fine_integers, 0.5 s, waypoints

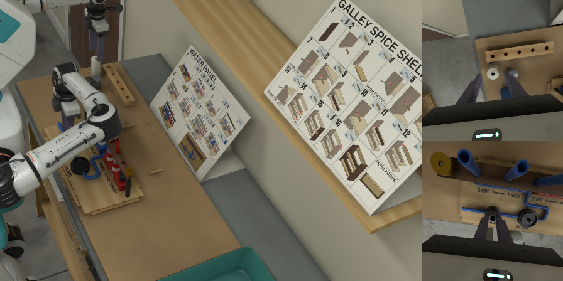R 336 122 82, 0 -1 -100, 1 -100 1, 21. L 566 472 123, 0 0 -100, 1 -100 0, 64. Base. Camera -77 -1211 1452, 44 57 -69, 87 -48 15
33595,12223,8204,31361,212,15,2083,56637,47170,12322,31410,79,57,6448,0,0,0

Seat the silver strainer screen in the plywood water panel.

33588,12198,8038,31343,211,-1,0,56688,47041,6525,31407,80,51,6448,-8,1,1
